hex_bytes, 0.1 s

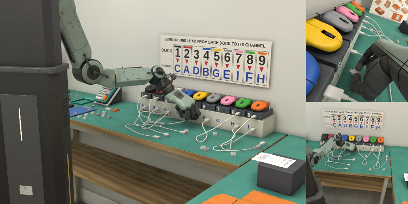R 172 524 1757, 25 94 24, 73 -2 -68, 1, tips 22 41 129, 24 69 130, 8 54 76, -14 51 68. Base. Camera 552, 0 24 97, 100 0 0

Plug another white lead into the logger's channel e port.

8317FE80B85A7EE78DFFF800800800800800800800800800800800800800800800
